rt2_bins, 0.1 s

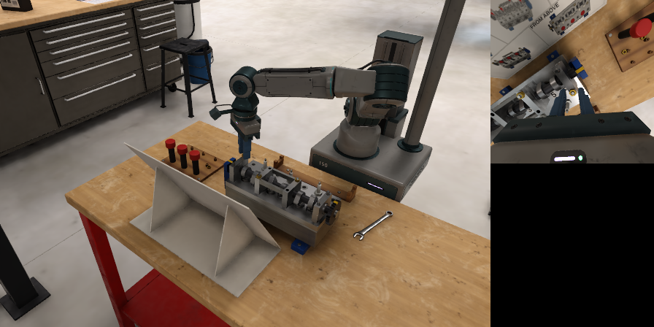R 487 -181 174, 0 -1 -100, -45 -89 0, 23. Base. Camera 1190 402 783, -63 -52 -58, -64 77 0

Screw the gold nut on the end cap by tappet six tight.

0 128 128 128 128 128 173 202 128 128 128
